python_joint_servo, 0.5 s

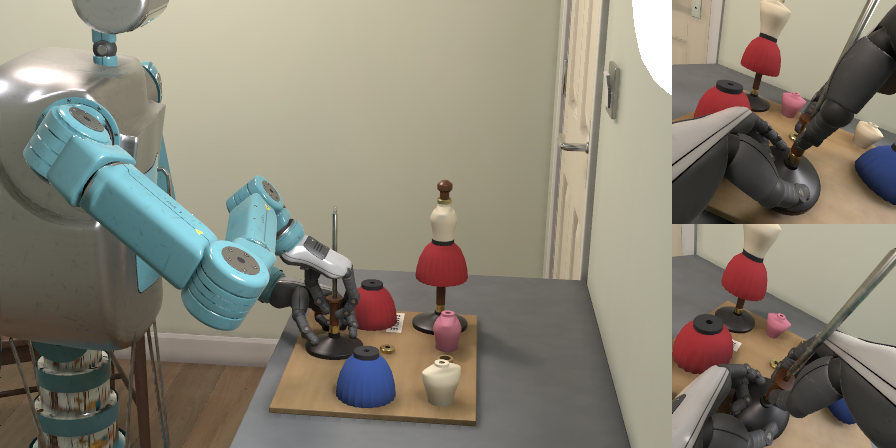R joints 64 30 -81 126 19 -98 106, 445 -62 861, 10 22 -97, 95 -30 2, 8, tips 15 36 123, 24 59 124, 6 60 124. L joints 12 12 -52 109 -31 -45 115, 446 -57 811, 37 -79 -49, -91 -42 0, 35, tips 15 -12 124, 15 -81 125, 6 -43 74. Torso joints 267. Base. Camera 453 -1709 1504, 0 96 -29, 100 0 1
right.servo_j([1.116, 0.521, -1.411, 2.204, 0.328, -1.716, 1.858])
right.gripper.move(0.008)
right.move_thumb(0.015, 0.036, 0.123)
right.move_index(0.024, 0.059, 0.124)
right.move_middle(0.006, 0.060, 0.124)
left.servo_j([0.210, 0.214, -0.905, 1.906, -0.533, -0.780, 2.007])
left.gripper.move(0.035)
left.move_thumb(0.015, -0.012, 0.124)
left.move_index(0.015, -0.081, 0.125)
left.move_middle(0.006, -0.043, 0.074)
torso.move(0.267)
base.move(0.000, 0.000, 0.000)

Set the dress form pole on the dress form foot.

right.servo_j([1.080, 0.364, -1.387, 2.118, 0.280, -1.999, 2.073])
right.gripper.move(0.000)
right.move_thumb(0.017, 0.051, 0.118)
right.move_index(0.023, 0.051, 0.122)
right.move_middle(0.006, 0.052, 0.121)
left.servo_j([0.208, 0.212, -0.905, 1.895, -0.541, -0.780, 2.006])
left.gripper.move(0.032)
left.move_thumb(0.008, -0.015, 0.124)
left.move_index(0.015, -0.079, 0.125)
torso.move(0.266)
